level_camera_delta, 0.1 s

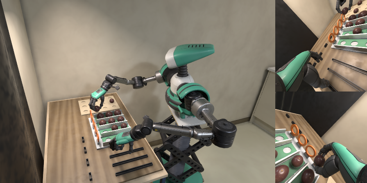R -252 689 1082, -13 98 -12, -71 -17 -69, 37, tips 15 20 124, 24 72 125, 7 72 125, -10 42 56, -22 42 50. L -53 703 717, -10 100 2, 97 10 -22, 71, tips 14 -4 125, 24 -90 126, 7 -89 125, -10 -40 66, -21 -39 59. Base. Camera 1681, 2 45 89, 100 -4 0

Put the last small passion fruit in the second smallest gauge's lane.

R525510461500493500485t501512498i499496499m500494498r500500500l500500500 L500500500500500500501t500500500i500500500m500500500r500500499l501500499 B500500500
